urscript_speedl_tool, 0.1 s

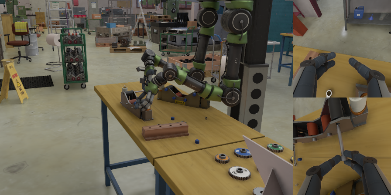R -1 502 1753, -15 91 -39, -34 32 88, 5, tips 0 -11 144, 12 12 146, -12 11 146. L -38 489 1381, -53 71 -47, -51 18 84, 32, tips 0 25 145, 12 -24 146, -12 -24 147. Base. Camera 595, 0 30 95, 100 0 0

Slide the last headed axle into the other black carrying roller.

speedl(in_tool([0.000, 0.000, 0.000, 0.00, 0.00, 0.00]), a=5) # right
rq_move(255) # right
set_thumb([0.000, 0.000, 0.000]) # right
set_index([0.000, 0.000, 0.000]) # right
set_middle([0.000, 0.000, 0.000]) # right
speedl(in_tool([-0.117, -0.089, 0.036, 0.35, 0.57, 0.00]), a=5) # left
rq_move(190) # left
set_thumb([0.000, 0.000, 0.000]) # left
set_index([0.000, 0.000, 0.000]) # left
set_middle([0.000, 0.000, 0.000]) # left
set_base([0.000, 0.000, 0.00])
